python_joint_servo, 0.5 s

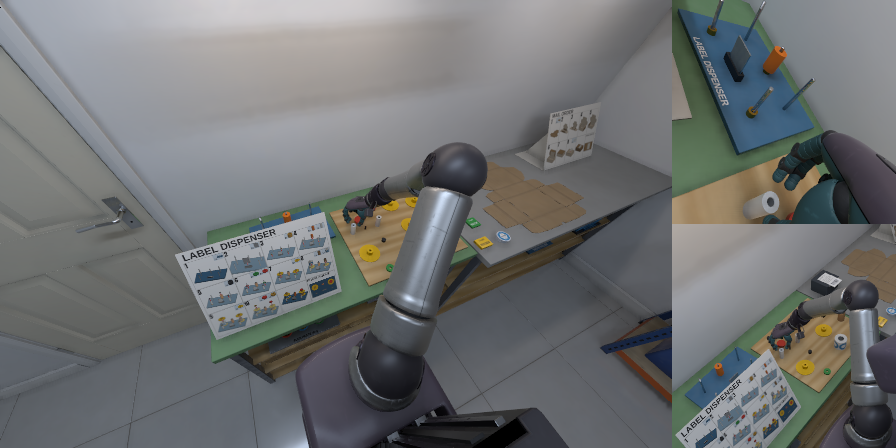R joints 46 47 20 90 35 36 -98, 562 -177 83, 0 0 -100, 79 61 0, 32, tips 15 24 125, 24 70 126, 6 70 125, -10 40 66, -21 39 60. Torso joints 699. Base. Camera 15 123 763, 62 -25 -75, -37 -93 0
arm.servo_j([0.800, 0.821, 0.357, 1.579, 0.608, 0.634, -1.711])
arm.gripper.move(0.032)
arm.move_thumb(0.015, 0.024, 0.125)
arm.move_index(0.024, 0.070, 0.126)
arm.move_middle(0.006, 0.070, 0.125)
arm.move_ring(-0.010, 0.040, 0.066)
arm.move_little(-0.021, 0.039, 0.060)
torso.move(0.699)
base.move(0.000, 0.000, 0.000)

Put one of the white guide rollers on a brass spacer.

arm.servo_j([0.814, 0.930, 0.376, 1.572, 0.625, 0.553, -1.790])
arm.gripper.move(0.023)
arm.move_thumb(0.015, 0.028, 0.124)
arm.move_index(0.024, 0.067, 0.125)
arm.move_middle(0.006, 0.068, 0.125)
arm.move_little(-0.021, 0.039, 0.059)
